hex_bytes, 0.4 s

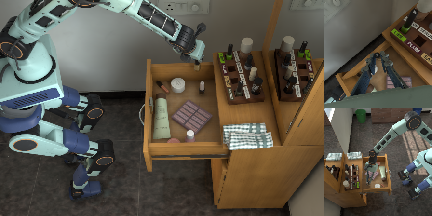R 81 1010 919, 22 86 46, 90 0 -45, 17. Base. Camera 1817, -5 83 56, 100 6 0

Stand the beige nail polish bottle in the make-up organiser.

8EF96761E65F800AB6EE1800800800
